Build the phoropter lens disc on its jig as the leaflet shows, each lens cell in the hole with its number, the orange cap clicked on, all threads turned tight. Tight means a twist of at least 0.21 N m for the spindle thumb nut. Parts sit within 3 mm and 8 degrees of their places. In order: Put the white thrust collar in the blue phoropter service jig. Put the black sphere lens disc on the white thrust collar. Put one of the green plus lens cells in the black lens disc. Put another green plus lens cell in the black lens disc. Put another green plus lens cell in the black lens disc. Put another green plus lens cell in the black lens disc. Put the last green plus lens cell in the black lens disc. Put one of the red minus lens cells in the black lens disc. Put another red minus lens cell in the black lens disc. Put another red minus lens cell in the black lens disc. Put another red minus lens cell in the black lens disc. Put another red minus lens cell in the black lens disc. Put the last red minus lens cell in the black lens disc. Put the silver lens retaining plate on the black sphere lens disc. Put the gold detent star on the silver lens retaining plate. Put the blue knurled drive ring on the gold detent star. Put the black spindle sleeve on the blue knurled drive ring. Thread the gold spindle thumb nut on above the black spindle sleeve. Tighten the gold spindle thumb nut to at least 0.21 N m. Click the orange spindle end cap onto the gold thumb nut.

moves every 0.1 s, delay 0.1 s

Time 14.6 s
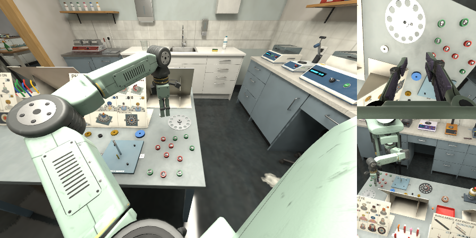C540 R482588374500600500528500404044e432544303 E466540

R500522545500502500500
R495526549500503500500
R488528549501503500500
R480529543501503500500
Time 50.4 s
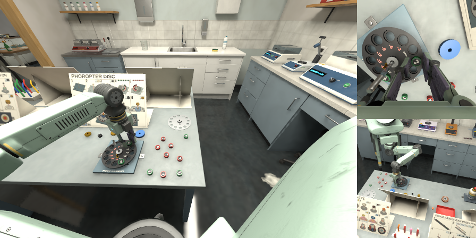C540 R441610341500600500552500585030e406551258 E466540

R504480501
R510476503
R523476507
R538481510e510489525
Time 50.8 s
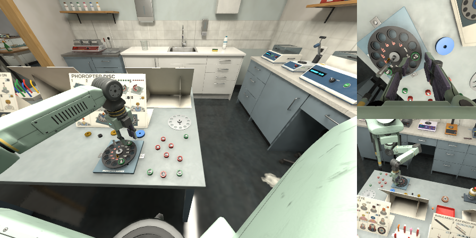C540 R444601342500600500552500585038e408546260 E466540

R550485513e512491533
R552489514e511502539
R555491514e514503542
R553495514e519496539
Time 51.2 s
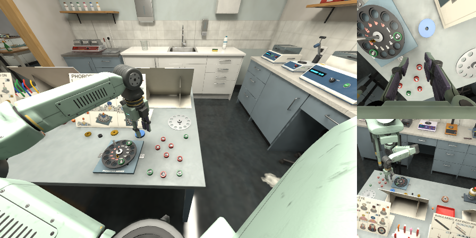C540 R465595347500600500553500585038e414545277 E466540

R554498513e523492537
R554502512e522503540
R554509511e522513542
R553517511e524512539
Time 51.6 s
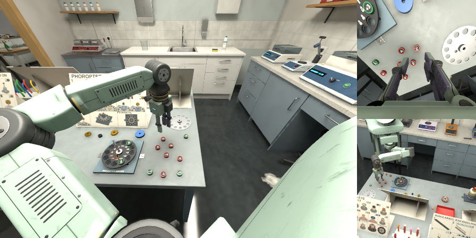C540 R488595353499600500552501585038e424545295 E466540

R548524510e525509534
R542527509
R529526506
R515521503
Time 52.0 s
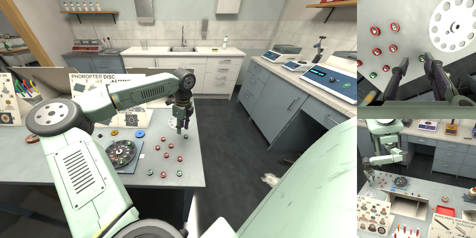C540 R508605357499600499552501585038e434549308 E466540

R505514502
R501506501
hold
hold
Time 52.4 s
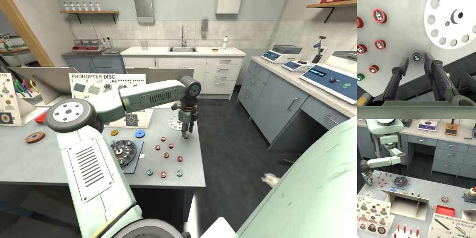C540 R511610358500600500552500585038e435550309 E466540

hold
hold
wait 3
R500506500
R500512500
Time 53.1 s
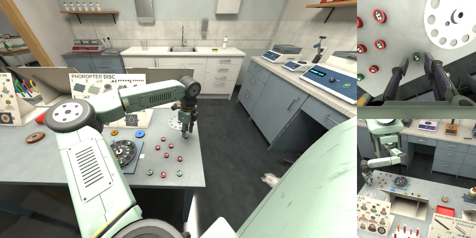C540 R511611358500600500552500585038e435551309 E466540

R500514500
R500511500
R500506500
hold
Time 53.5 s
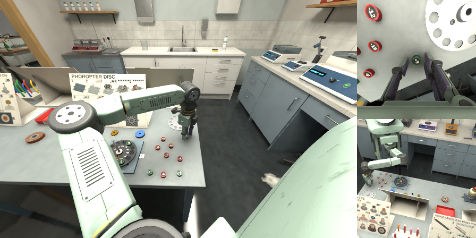C540 R511616358500600500552500585038e434553309 E466540

hold
R499500500500500500462
hold
hold
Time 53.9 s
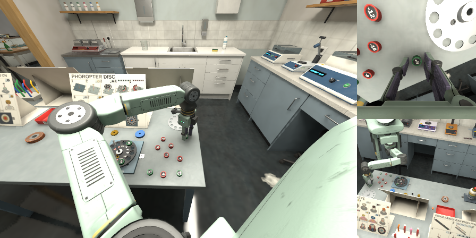C540 R510616358500600500552500585031e434553309 E466540

hold
hold
hold
hold
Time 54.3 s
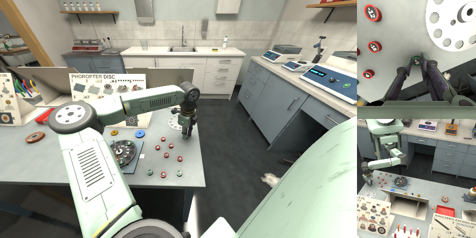C540 R510616358500600500553500585022e434553309 E466540

hold
R499492500
R497483498500502500500
R486473492500507500500
R475467487500512500500
